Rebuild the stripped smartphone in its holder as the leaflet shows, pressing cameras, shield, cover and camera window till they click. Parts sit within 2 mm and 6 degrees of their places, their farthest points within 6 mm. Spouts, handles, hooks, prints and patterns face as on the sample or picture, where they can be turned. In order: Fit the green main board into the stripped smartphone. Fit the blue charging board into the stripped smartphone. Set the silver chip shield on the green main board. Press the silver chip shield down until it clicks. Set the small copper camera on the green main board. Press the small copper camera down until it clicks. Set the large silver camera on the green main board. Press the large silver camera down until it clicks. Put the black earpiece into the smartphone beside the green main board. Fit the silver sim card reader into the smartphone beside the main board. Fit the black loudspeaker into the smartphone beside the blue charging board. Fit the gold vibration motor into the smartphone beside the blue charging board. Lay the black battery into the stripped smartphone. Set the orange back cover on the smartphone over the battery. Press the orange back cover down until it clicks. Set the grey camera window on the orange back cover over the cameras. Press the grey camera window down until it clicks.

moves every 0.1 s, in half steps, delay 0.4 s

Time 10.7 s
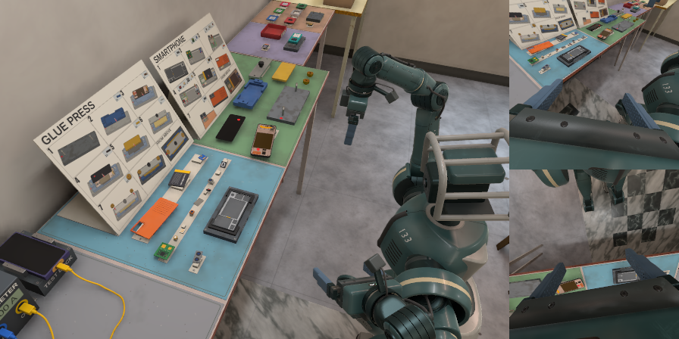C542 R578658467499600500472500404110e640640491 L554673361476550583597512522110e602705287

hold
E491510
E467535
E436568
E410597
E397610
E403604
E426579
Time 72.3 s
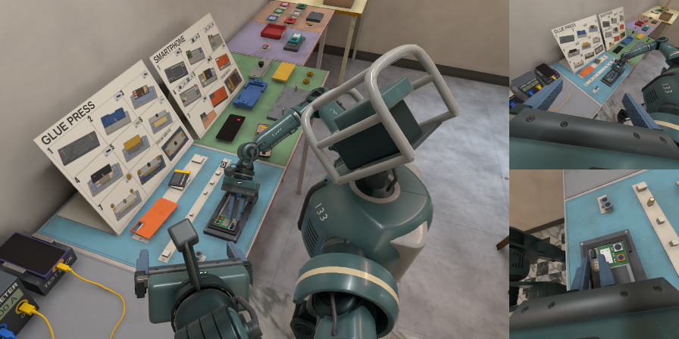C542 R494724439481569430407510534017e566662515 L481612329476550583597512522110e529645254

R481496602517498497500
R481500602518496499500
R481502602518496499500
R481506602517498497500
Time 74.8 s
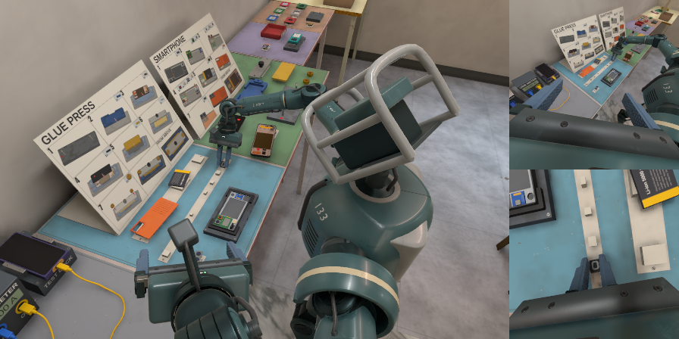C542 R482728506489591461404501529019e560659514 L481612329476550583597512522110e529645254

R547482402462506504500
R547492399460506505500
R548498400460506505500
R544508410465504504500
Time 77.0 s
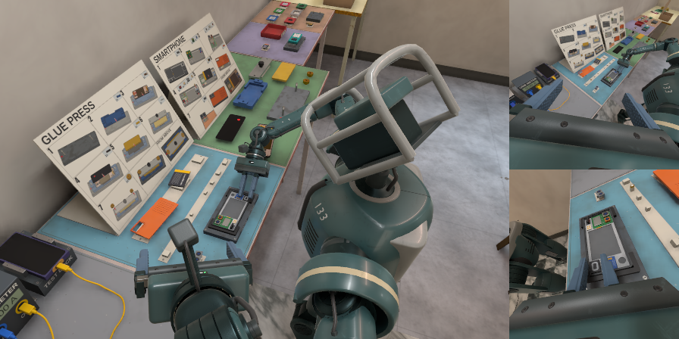C542 R503725462478555419407513534024e583662516 L481612329476550583597512522110e529645254

R493484482514526495500
R492488480516530493500
R490490481517530492500
R492490480516530490500
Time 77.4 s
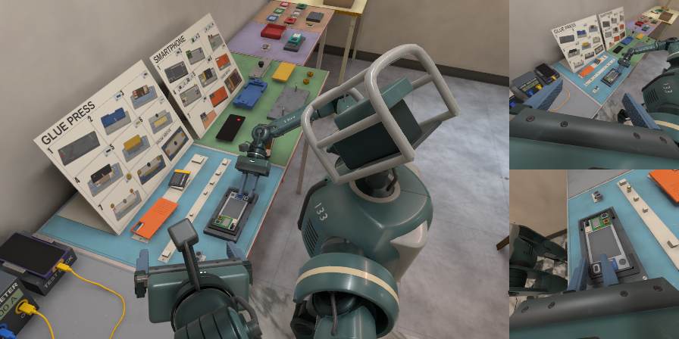C542 R503723461473560424410512542027e586660516 L481612329476550583597512521110e529645254

R492492480516530490500
R490494479514530489500
R490496479514532486500e470496504
R490496481514532486500e462494504 Le504500499
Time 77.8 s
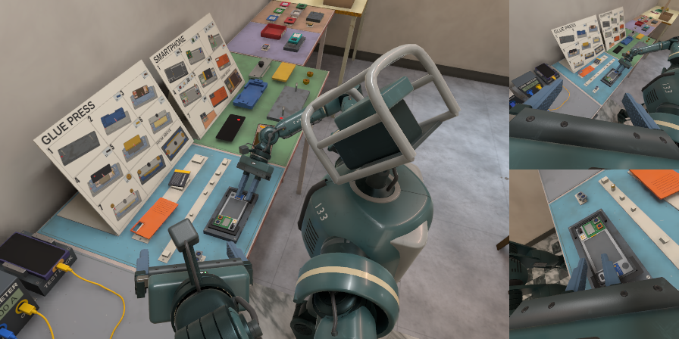C542 R501720456462570440423511562027e588658516 L481612329476550583597512521110e529645254

R489496483513532487500
R490498481512532486500
R490498481512532483500
R490498481512532483500
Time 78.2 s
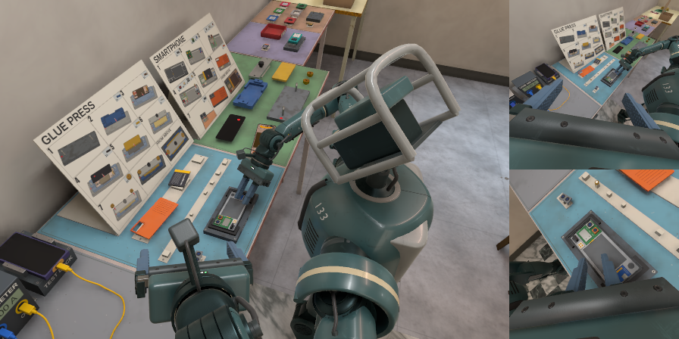C542 R499719452457580459440509579027e583657517 L481612329476550583597512522110e529645254

R492500483509532483500
R492500483507532485500
R492500483507530485500
R492502480506530480500e424490479
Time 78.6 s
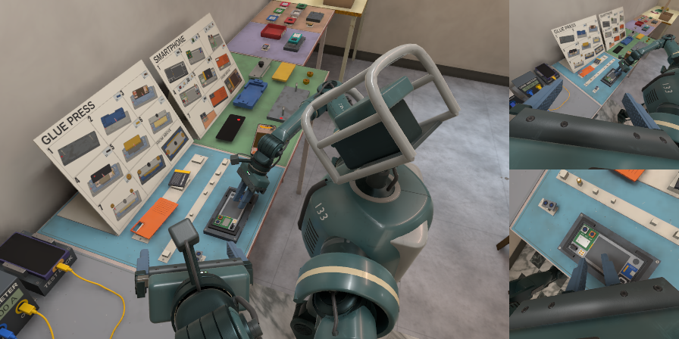C542 R497719448459588477462506592027e569658516 L481612329476550583597512522110e529645254

R492502480505532479500e425488475
R493504482505532482500e437496475
R493504484502530482500
R492506483500530480500
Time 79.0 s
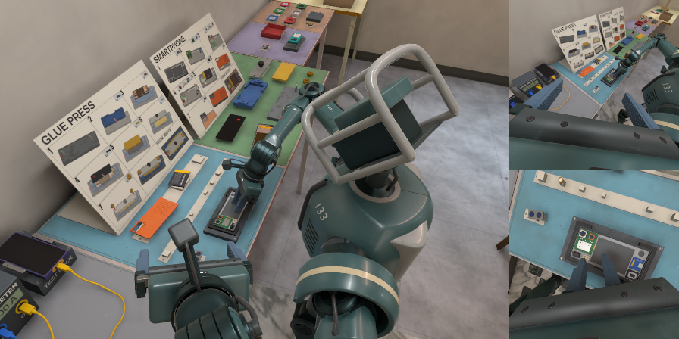C542 R495719444467594491485504599027e553658512 L481612329476550583597512522110e529645254

R493506482500530480500
R493508482500530480500
R495510483499530482500
R495514483497528483500
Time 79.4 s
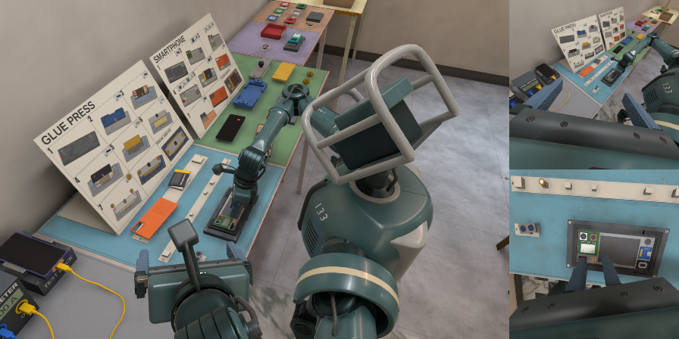C542 R493720440480598499509503600027e540658506 L481612329475550583597512522110e530645254

R495516486496524484500
R496516490497516489500
R499514496497510494500
R500510497499504499500
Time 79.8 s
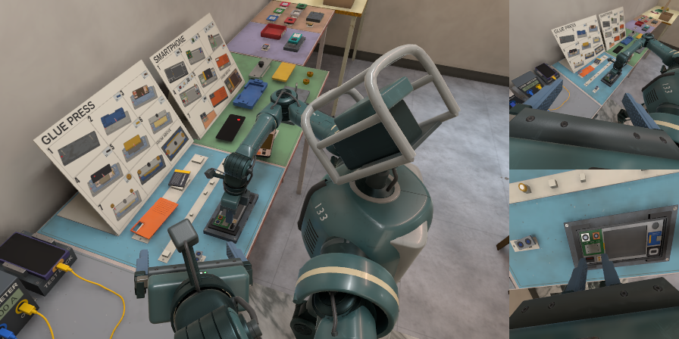C542 R492722436495600502532500595027e532659501 L481612329476550583597512522110e530645254

hold
R500500500
hold
hold
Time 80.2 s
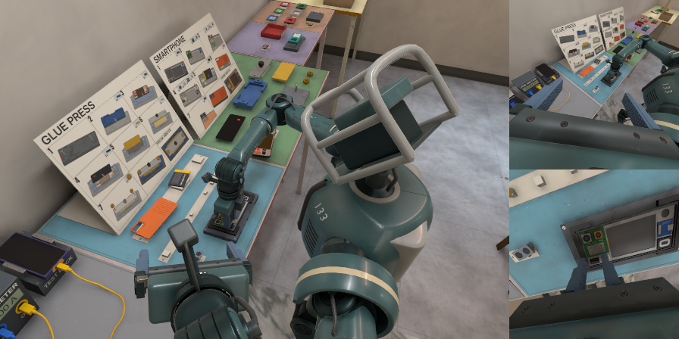C542 R492725434500600500540500591027e530661499 L481612329476550583597512522110e530645254

R500506500
R500514500500500500488
hold
R500504500
hold
R500498500
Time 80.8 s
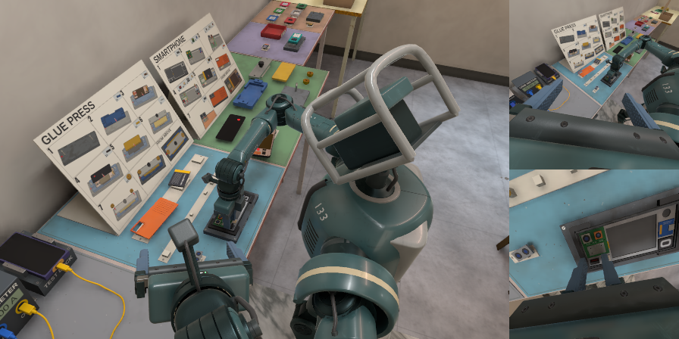C542 R492726434500600500540500592027e530662499 L481612329476550583597512522110e530645254

R497488497501500504500
R496476493504500510500
R489472486508500517500
R485474479512502527500
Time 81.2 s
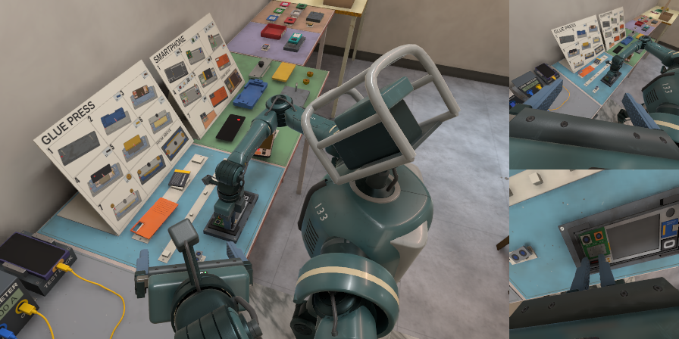C542 R492726434500600500540500592017e530662499 L481612329476550583597512522110e530645254

R483484477514502531500
R483490477514502531500
R482496476515502533500e468492467
R483500474515500533500
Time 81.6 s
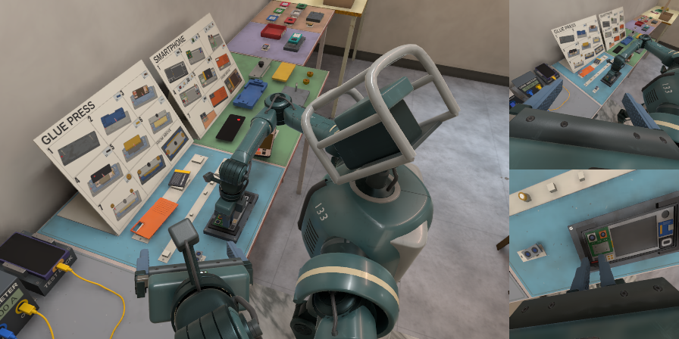C542 R489721431487599506541500591017e527659497 L481612329476550583597512522110e530645254

R483504474516500531500
R483510474514502531500
R485516476514502531500
R485522476514502531500e465518444
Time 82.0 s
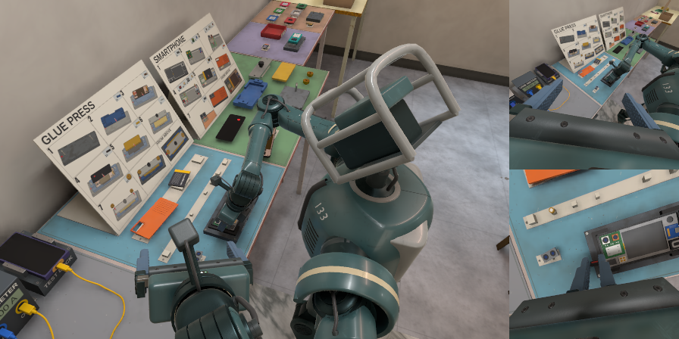C542 R486720426463591517542500591017e520658490 L481612329476550583597512522110e529645254

R486530480512500527500e468510442
R490534484511500520500e474508450
R494528491505500511500e485506467
R499522496501500504500e493506484
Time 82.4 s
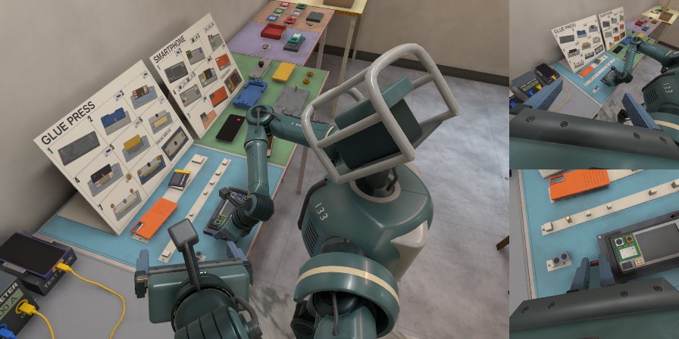C542 R482723421443577527543500590017e513662479 L481613329476550583597512521110e529645254

R500512500
R500506500500500500510
hold
hold
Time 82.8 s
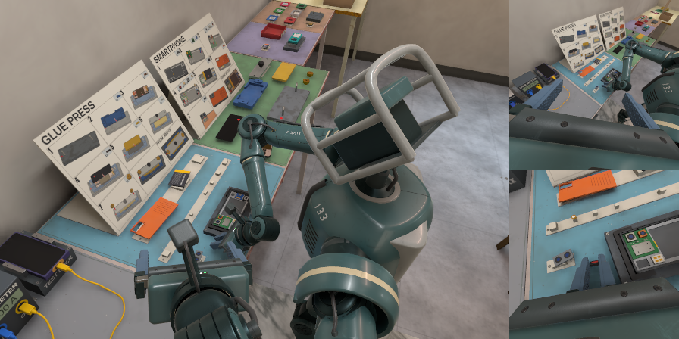C542 R480729418435569531543500590017e509663471 L481612329476550583597512521110e529645254

hold
hold
hold
R500500500500498497500
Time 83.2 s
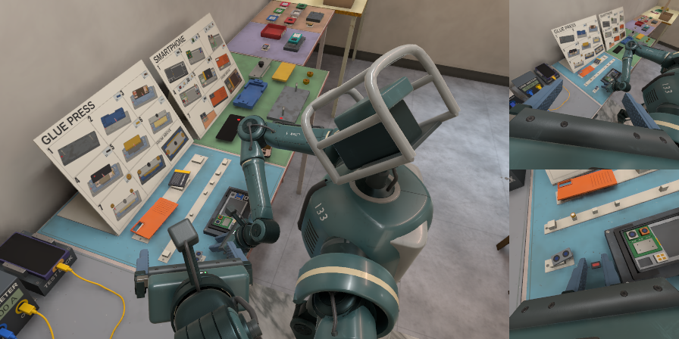C542 R480730418435569531543500590027e509664471 L481612329476550583597512522110e530645254

R500502503499498496500
R500504503497498494500
R499504501499496493500
R499504501499496493500
R499504501499498496500
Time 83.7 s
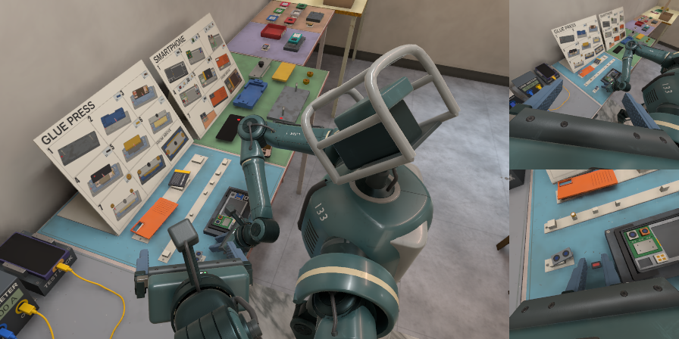C542 R480730418436570530542500591027e509664471 L481612329476550583597512522110e530645254

hold
hold
R500500500499500499488
hold
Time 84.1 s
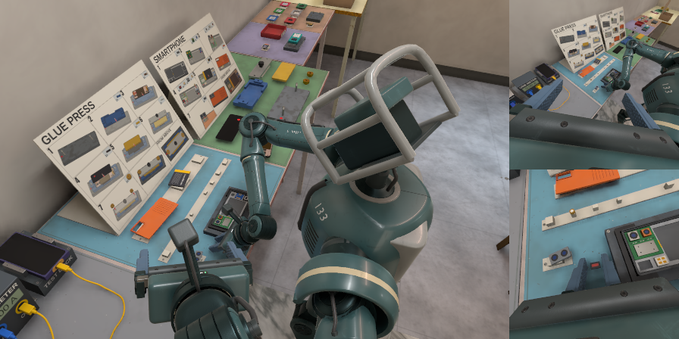C542 R480731419438574528540499592027e510663473 L481612329476550583597512522110e530645254

hold
hold
R501498501
R504484504
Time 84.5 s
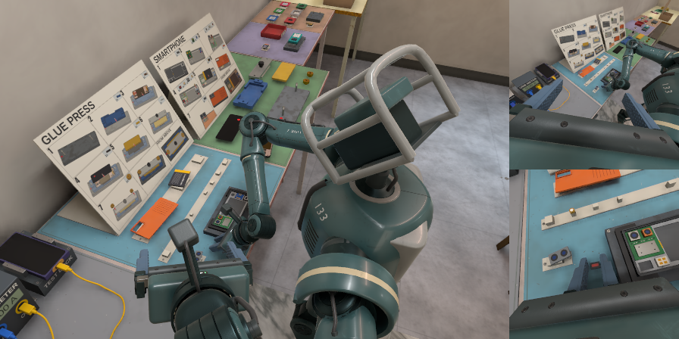C542 R480731419439574527540499592018e510663474 L481612329476550583597512522110e530645254

R508466511499498501500
R524454533494496503500
R540452553491496503500
R546474562490494504500e558472580
R543500559491494506500e560486573
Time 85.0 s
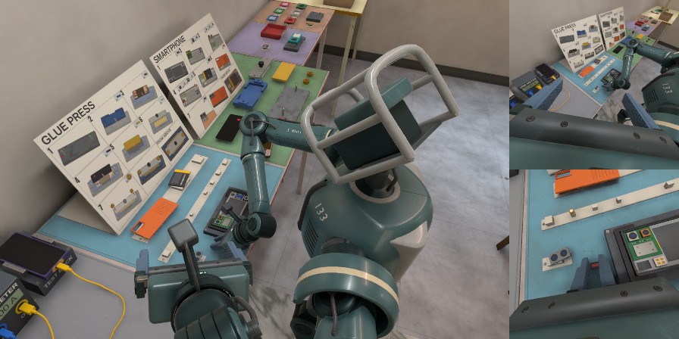C542 R481729420439574527540499592017e511661476 L481613329476550583597512522110e530645254

R528514537494496503500
R512518516
R504514504
hold
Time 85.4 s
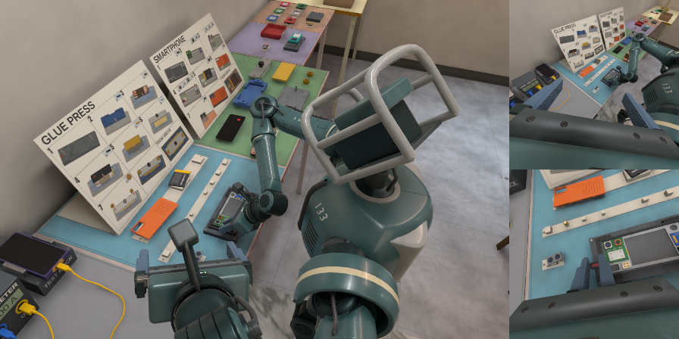C542 R489722431435574520536507593017e523655493 L481612329476550583597512521110e529645254

R500502500
hold
hold
hold
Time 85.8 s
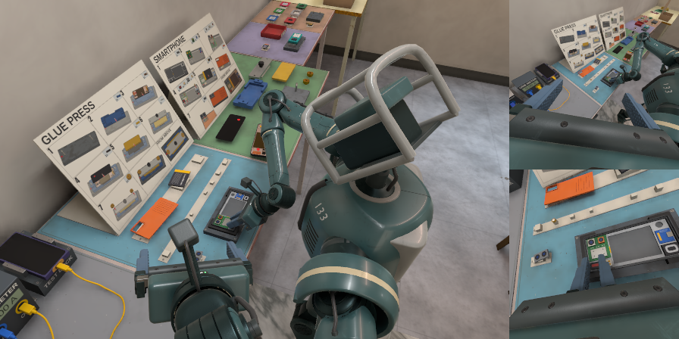C542 R492725435435574518535508593017e525657495 L481612329476550583597512521110e529645254

R500502500
R499504501
hold
R500502500500500500505
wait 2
